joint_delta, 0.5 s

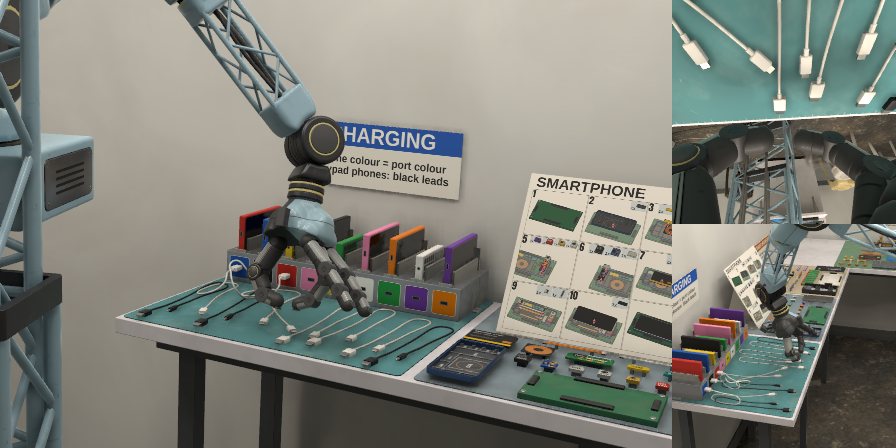R joints 1 63 -40 104 -143 -51 -127, 507 -315 59, -38 7 -92, -38 -92 9, 18, tips 0 -22 158, 30 124 157, 0 20 160, -30 125 157. Torso joints 645. Camera -938 -542 495, 97 10 -20, 12 -99 5

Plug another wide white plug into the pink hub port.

R508510508494498503487500t500499500i500500500m500500500r500500500
